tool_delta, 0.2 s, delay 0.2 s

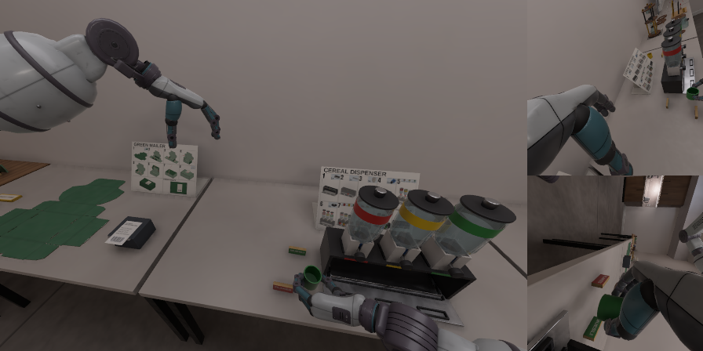R 156 595 278, -12 50 86, -99 0 -14, 49, tips 21 22 153, 30 91 155, 5 92 154. L -207 202 507, -1 100 1, -82 0 -57, 110, tips 21 7 153, 30 -123 155, 6 -123 155. Base. Camera 685, 0 56 83, 100 0 0

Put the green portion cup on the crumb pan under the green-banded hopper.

R519402462511500506485t501514498i500492499m500495499 L500500500500500500501t500501500i500500500m500501500 B500500500
